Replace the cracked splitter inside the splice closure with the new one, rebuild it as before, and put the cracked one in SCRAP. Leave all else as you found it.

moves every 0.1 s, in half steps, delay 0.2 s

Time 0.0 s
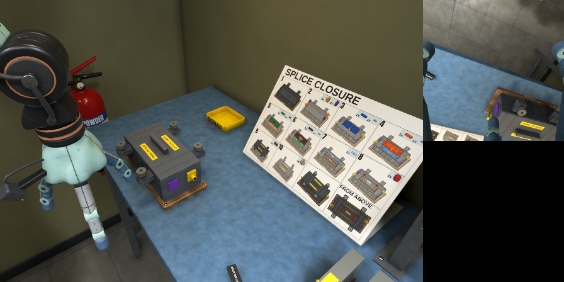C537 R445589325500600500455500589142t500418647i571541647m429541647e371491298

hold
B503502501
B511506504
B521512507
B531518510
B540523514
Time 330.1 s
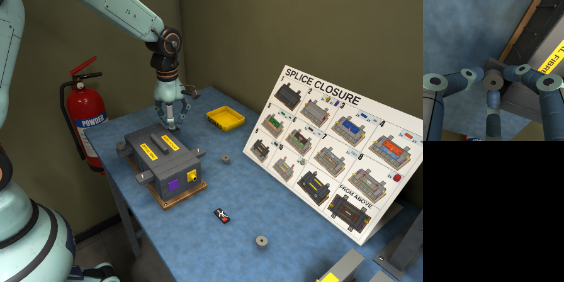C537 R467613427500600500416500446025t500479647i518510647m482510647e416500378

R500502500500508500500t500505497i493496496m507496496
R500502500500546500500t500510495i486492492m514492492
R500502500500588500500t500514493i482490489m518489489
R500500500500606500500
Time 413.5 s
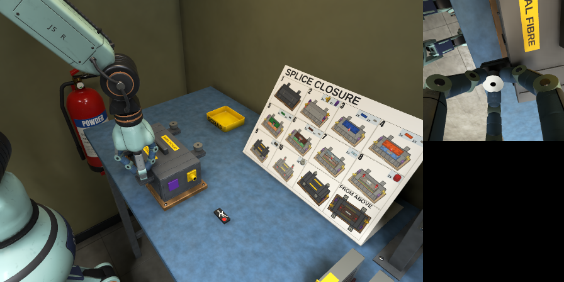C537 R452614374500600500596500474019t500483646i516508646m485510646e395488356

R500500500500610500500i482493491m515488492
R500500500500610500500
R500500500500608500500
R498500499500612500500
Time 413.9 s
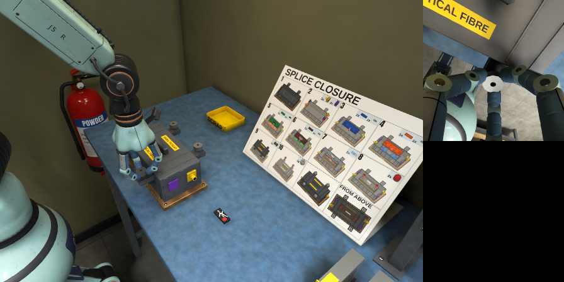C537 R452614374500600500545500411019t500483646i516508646m485510646e395488356

R498500499498610499500
R500500500497612501500
R500500500499610502500
R500500500500604500500
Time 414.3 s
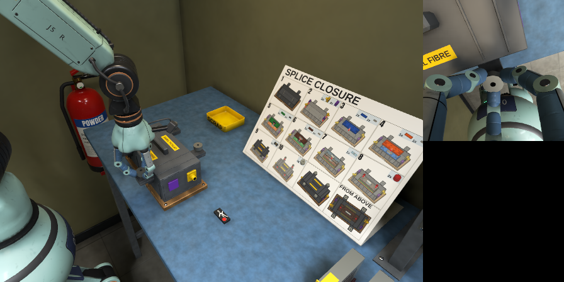C537 R452614374500600500464500407019t500483646i515509646m485509647e395488356

R499500502500564500500m516489490
R499500502500524500500
hold
hold
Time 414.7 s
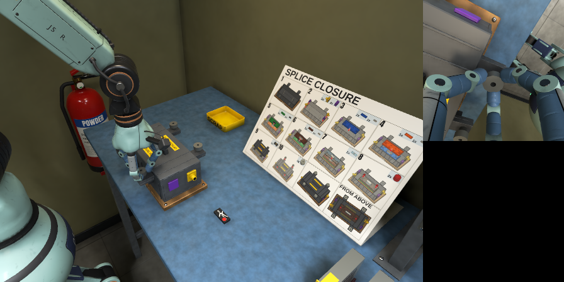C537 R452614374500600500413500451019t500483646i515509646m485509647e395488356

R500496500t500509496i489495495m510493495
R500494500500490500500t500503499i496498499m503497499
R500494500500452500500t500499500i501500500m499500500
R500496500501410498500t500497500i502501500m498502500
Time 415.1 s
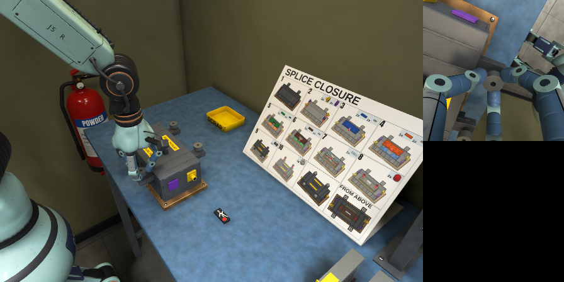C537 R452614374500600500412500452020t500482646i516509646m484509647e395488356

R499498502501390498500t500497499i503502499m498502499
R500500500500388500500
R500500500500386500500t500499500
R500500500500386500500m499501500
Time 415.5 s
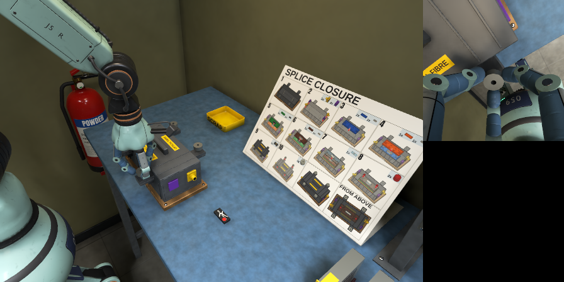C537 R452613374500600500461500408026t500479646i518510646m482511647e394488355

R500500500500386500500t500499500
R500500500502386501500t500499500
R500500500502388501500m499500500
R500500500500388500500i501500500
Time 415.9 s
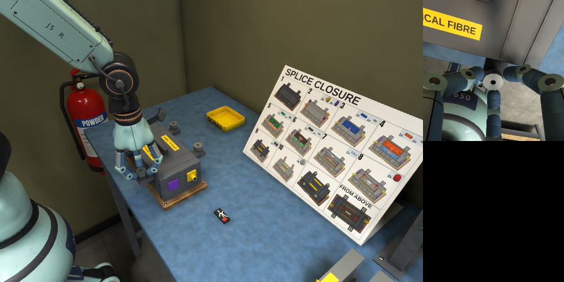C537 R452613374500600500535500406028t500478646i519511646m481512646e394488355

R500500500500388500500
R500500500500388500500
R500500500503388499500
R500500500502388501500
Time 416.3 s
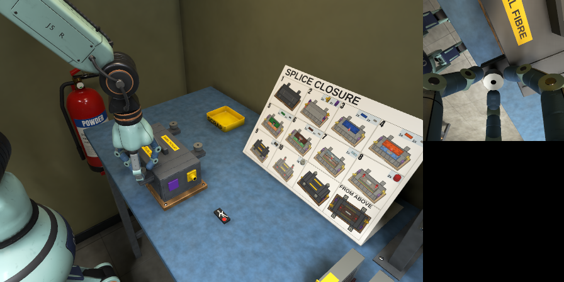C537 R452613374500600500597500475030t500478646i520511646m480512646e394488355

R500500500500388500500
R500500500500386500500
R500500500500388500500
R500500500501388498500
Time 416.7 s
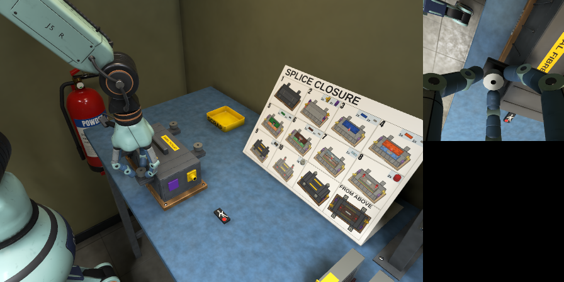C537 R452613374500600500582500557030t500478646i520511646m480512646e394488355

R500500500501388498500
R500500500500386500500
R500500500500388500500
R500500500500386500500
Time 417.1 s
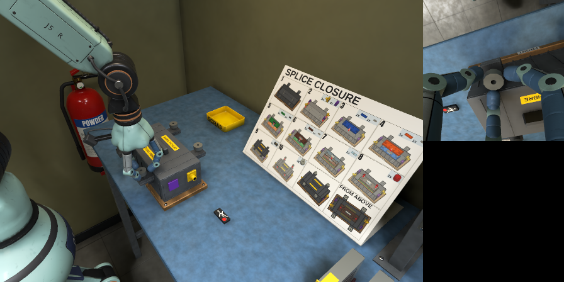C537 R452613374500600500520500598030t500478646i520511646m480512646e394488355

R500500500500386500500
R500500500500386500500
R500502500500386500500
R500504500500396500500
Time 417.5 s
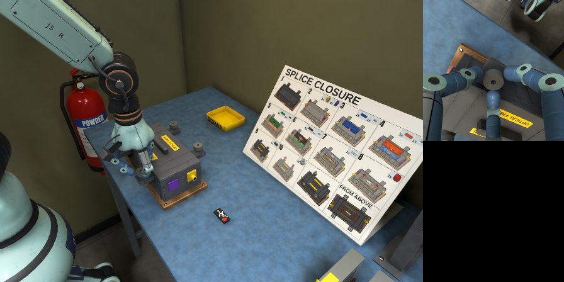C537 R452613374500600500431500572030t500478646i520511646m480512646e394488355

R500502500500434500500
hold
R500500500
hold
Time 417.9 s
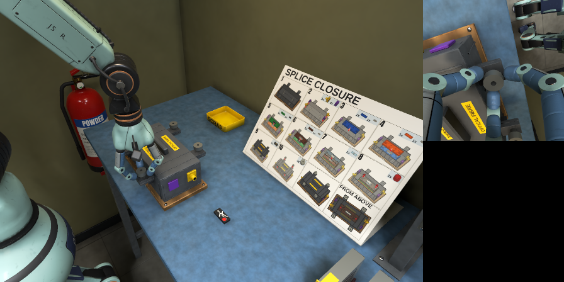C537 R452613374500600500402500519030t500478646i520511646m480512646e394488356

Rt500504500i497498500m504498500
hold
Rm504498500
Rt500504500i497498500m504497500
Rt500499500i497498500m500499500
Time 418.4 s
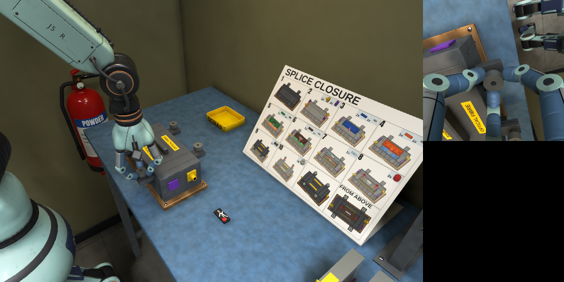C537 R452613374500600500402500519024t500481646i518510646m483510647e394488356

Rt500502499i497499499m504498498
Rt500507496i491495495m511494494
Rt500512494i486492492m516491491
R500500500500506500500t500511495
R500500500500544500500
R500498500500584500500m514491492
R500498500500602500500i486494493
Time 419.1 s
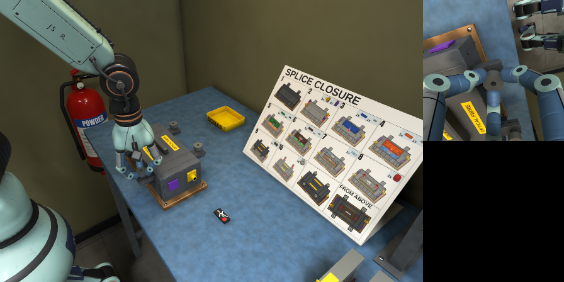C537 R452614374500600500402500521020t500482645i516508646m485509646e395488356

R500500500500604500500t500512495i485493492m515490491
R500500500500602500500i484493492m516489491
R500500500500604500500
R500500500500606500500
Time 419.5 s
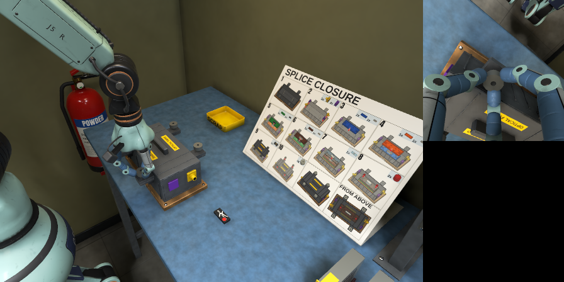C537 R452614374500600500432500573020t500482645i516508646m485509646e394488356

R500500500499604502500
R500500500499604502500
R500500500500606500500
R500500500500604500500
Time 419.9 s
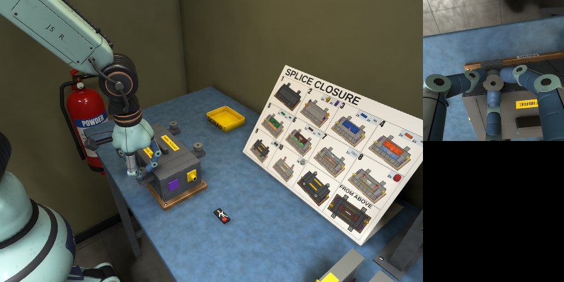C537 R452614374500600500514500599019t500483646i516508646m485509646e395488356

R500500500500604500500
R500500500500604500500
R500500500500606500500
R500500500499606502500
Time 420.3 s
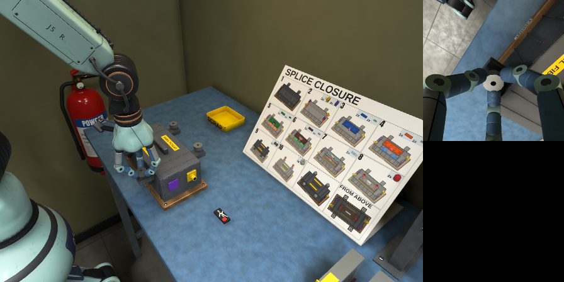C537 R452614374500600500575500566019t500483646i516508646m485509646e394488356

R500500500499606502500
R500500500500604500500i483493491m515488490
R500500500500604500500
R500500500500606500500
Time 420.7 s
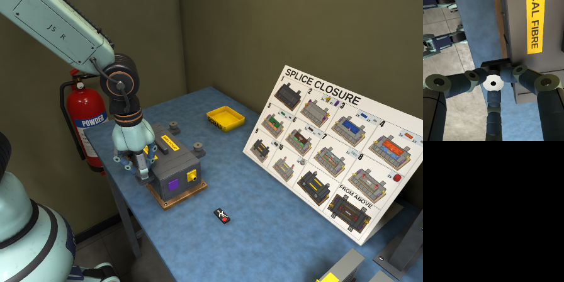C537 R452614374500600500598500482019t500483646i516508646m486510646e395488356

R502500501500600500500t500512494m512486491
R502500501498576499500i482496491m511484491
R500500500500468500500i481498491m510482491
Ri481499492m509481492
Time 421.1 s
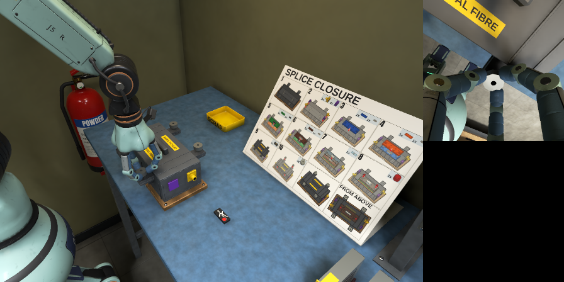C537 R452614374500600500558501418019t500482646i517506645m488512645e395488356

hold
hold
Ri485495493m513484491
Rt500507497i492497496m508492495
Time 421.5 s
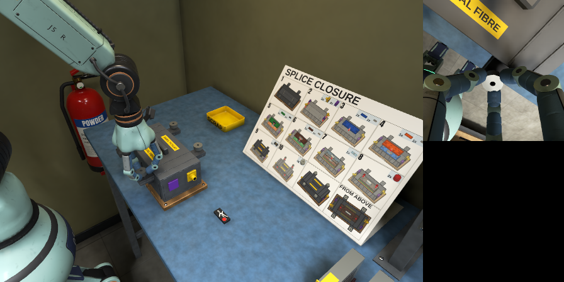C537 R452614374500600500569500428019t500482646i514509645m485510646e395488356

Rt500501500i499500500m501499500
Rt500498500i502501500m498501500
R498500499t500496500i503502500m496501500
Rt500496500i503502500m496501500
Rm497501500
Ri501501500
hold
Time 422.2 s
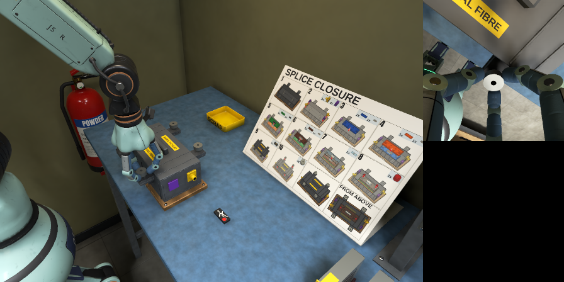C537 R452614374499600500569501427025t500479646i518511645m483511646e395488356

R500494500
R500484500i501500500
R500476500t500499500i501500500m498501500
R500472500i502501501
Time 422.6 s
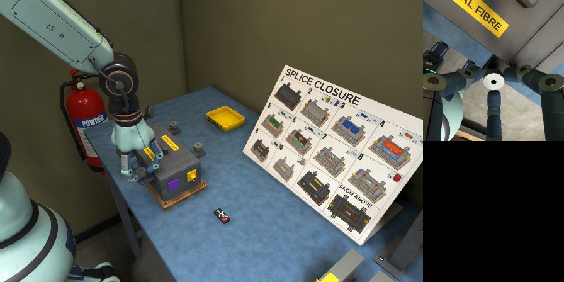C537 R452613374499600500569501427029t500477646i519512645m481512646e394488355

R500476500498500499500t500499500i502501501m498500500
Rt500499500i502501501
hold
hold
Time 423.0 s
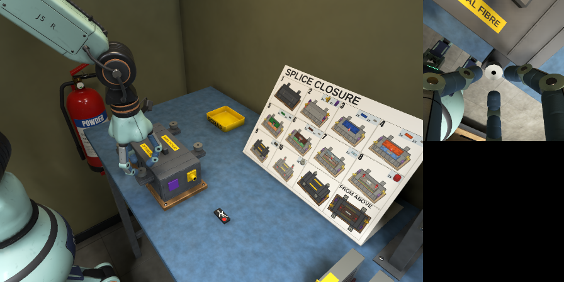C537 R452608374500600500569500427032t500476646i520512646m479513646e390488354

R514488497500502500500t500501500i499499500m502499500
R533478493t500506498i493495497m507496497
R566484483500504500500t500501499i498498499m502499499
R594494475500506500500t500506498i492495497m508496497
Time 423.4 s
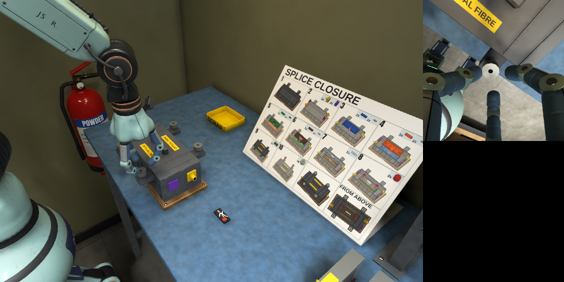C537 R454606373500600500568500427032t500476646i520512646m480512646e390488354

R608498472500508500500t500500501i500500501m500500501
R609502470500506500500t500505499i494497498m506496498
R610512468500506500500t500496502i503502502m496502502
R604526471499508497500t500498501i504503502
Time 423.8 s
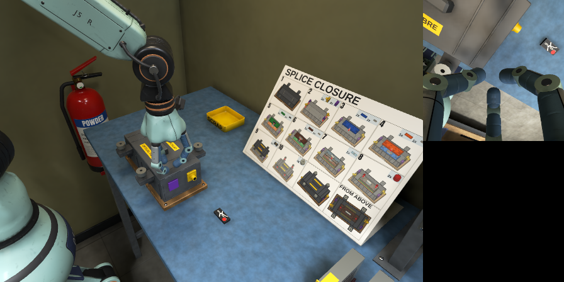C537 R474604367499600500565500424021t500480645i515508645m485509645e402490357

R583558477499508497500i505503502
R560586484499506497500
R540588490499506497500
R529576492
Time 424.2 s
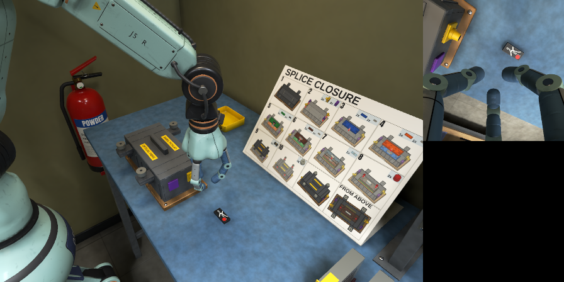C537 R494613361499600500560501420026t500479646i518510646m482511646e423498358

R519554496498502499500
R513536499500502500500
R507516500501502498500
hold
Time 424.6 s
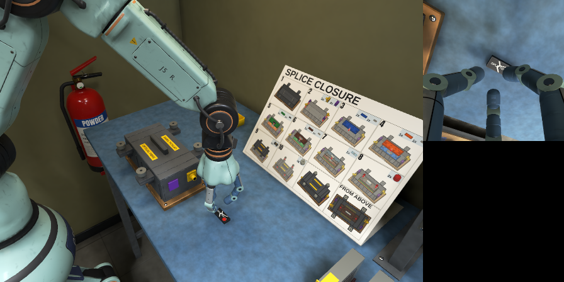C537 R500628360499600500558500419027t500479646i519511646m481511646e436506358

R498500499
hold
R500502500
R501516503
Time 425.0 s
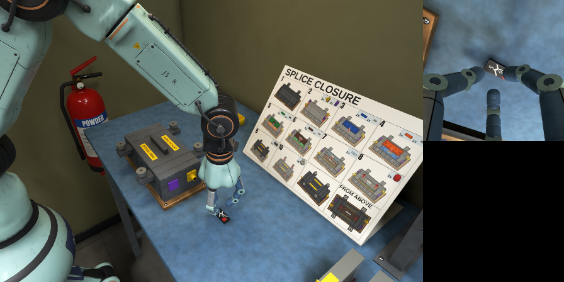C537 R501629359500600500558500418027t500479646i519511646m481511646e437507358

R501530503
R502530501
R500524500
R500514500
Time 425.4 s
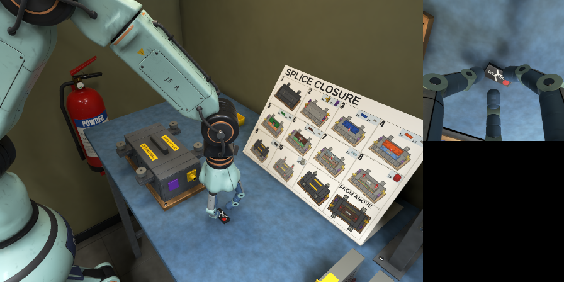C537 R501634360500600500558500418027t500479646i519511646m481511646e439509358

hold
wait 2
Ri495497500m505497500
Ri494496499m506497499
Ri493496498m506496498
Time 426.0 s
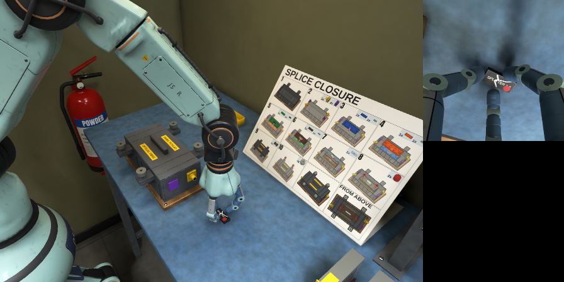C537 R501636360500600500558500418027t500479646i519511646m481511646e441510359

Ri493496498m507496498
Ri493496497m507496497
Ri492497497m507498498
hold
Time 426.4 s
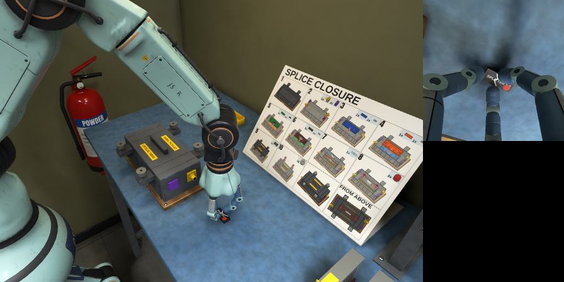C537 R501636360500600500558500418019t500479646i514507646m486507646e441510359

Ri492499497
Ri493500497
Rm508499497
hold
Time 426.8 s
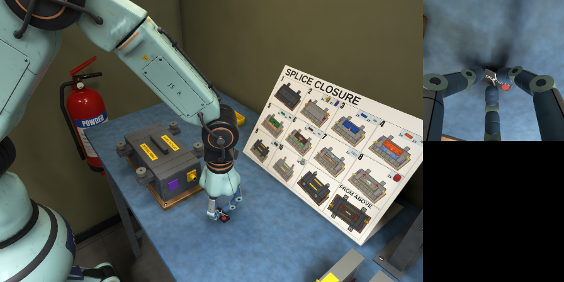C537 R501636360500600500558500418018t500479646i513505646m486506646e441510359

hold
R500492500500498500500
R499480502500494500500
R500452507500484500500
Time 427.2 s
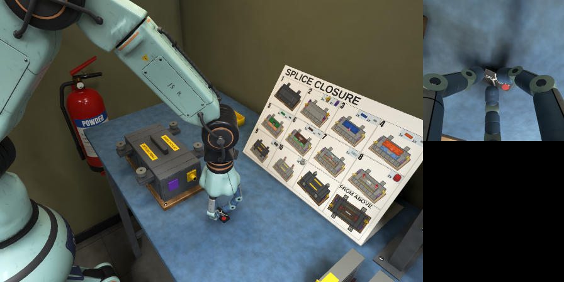C537 R501636360500600500558500418018t500479646i513505646m486506646e441510359

R502424515500474500500
R501402529500466500500
R499392542500460500500
R499400561500456500500
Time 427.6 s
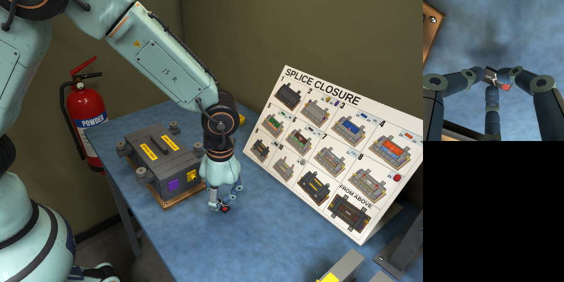C537 R501628361500600500564500424018t500479646i513505646m486506646e436506359

R499420580499456502500
R500456600499458502500
R501486617502458501500
R502500624502458501500
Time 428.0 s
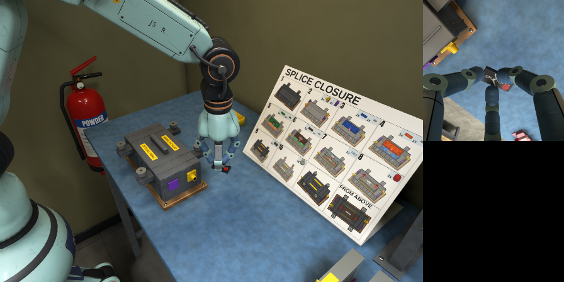C537 R501605375500600499587499450018t500479646i513505646m486506646e426500362

R498502622502460501500
R499502625502460501500
R500502623503460499500
R500502623503458499500
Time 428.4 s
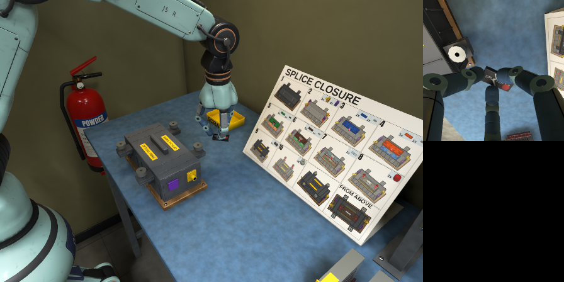C537 R501603401500600499598500480018t500479646i513505646m486506646e429504371

R499502620500460500500
R499508620500460500500
R501518617503458499500
R501544607503458499500
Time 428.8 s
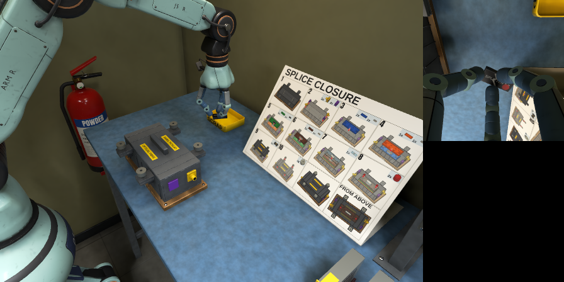C537 R501603428500600499599500512018t500479646i513505646m486506646e433513383

R499568594503460499500
R500572578503466499500
R502560560501472498500
R501546543500478500500
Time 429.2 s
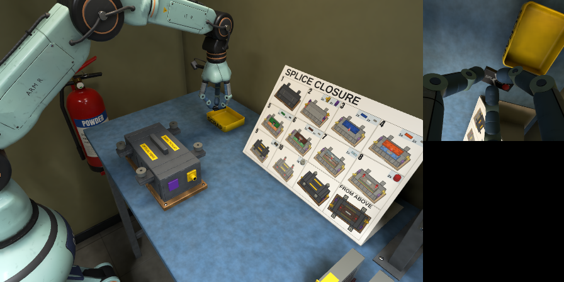C537 R502612452500600499591501542018t500479646i513505646m486506646e438527397

R501530529502486501500
R500516514
R501504503501498498500
R500500500
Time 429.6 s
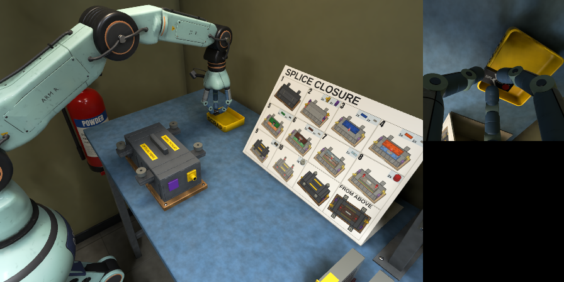C537 R502622463499600499582501557018t500479646i513505646m486506646e441539405

hold
B501500500
B509500500
B522500500
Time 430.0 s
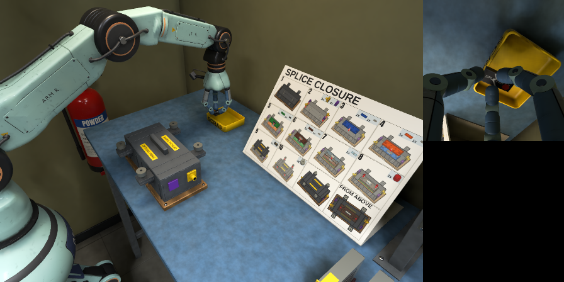C537 R502623463500600500582500558018t500479646i513505646m486506646e441540405

B532499500
B531499500
B518500500
hold
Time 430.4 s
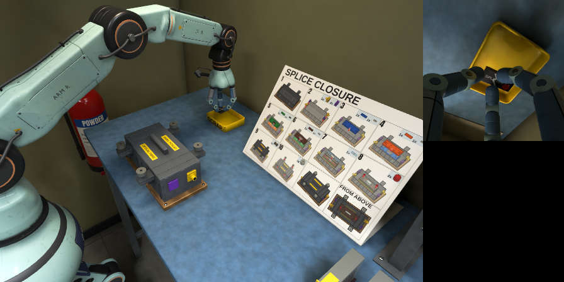C537 R508623468500600500582500558018t500479646i513505646m486506646e448539410

hold
hold
hold
R502502501
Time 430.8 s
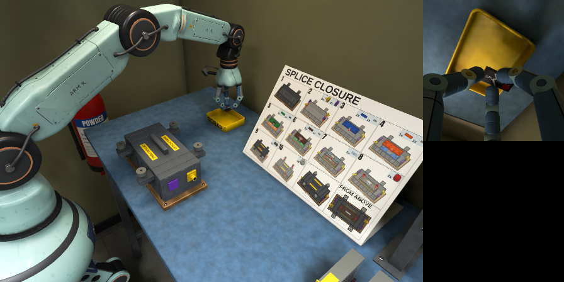C537 R512623471500600500582500558018t500479646i513505646m486506646e451540412

hold
hold
hold
R498526499
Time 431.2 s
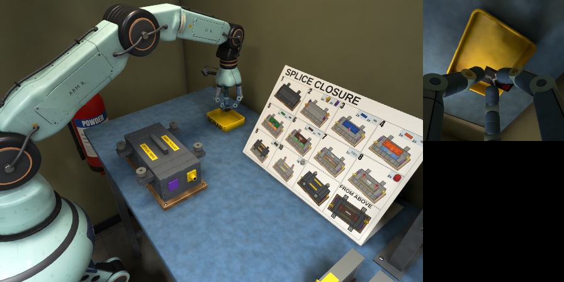C537 R512623470500600500582500558018t500479646i513505646m486506646e451539412

R497550498
R497550501500502500500
R500540500
R498524499
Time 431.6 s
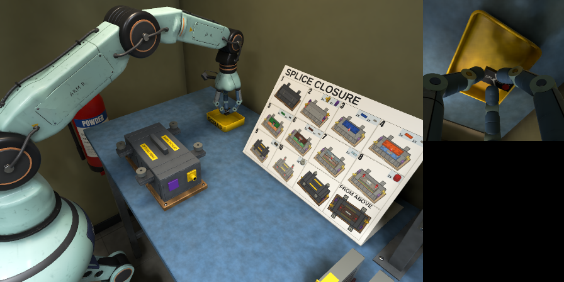C537 R512629470500600500582500558018t500479646i513505646m486506646e452541413

hold
hold
hold
hold
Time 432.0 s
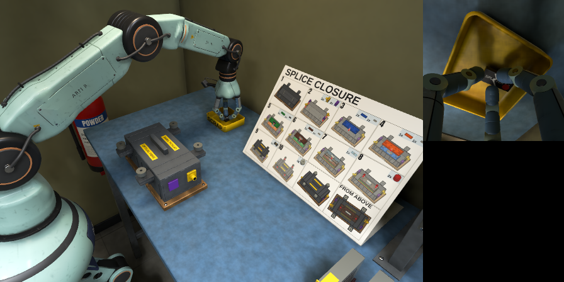C537 R511634470500600500582500557018t500479646i513505646m486506646e452543413

R500504500
R500510500
R500512500
R500510500
R500498500
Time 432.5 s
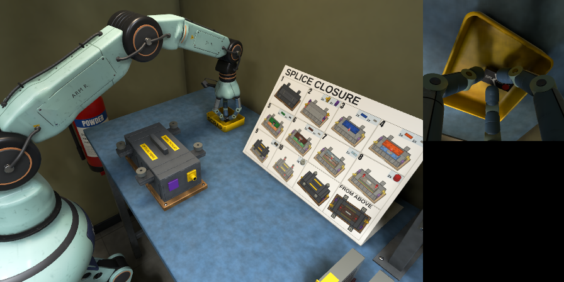C537 R511635470500600500582500557018t500479646i513505646m486506646e452543414

hold
Rm506500498
hold
hold
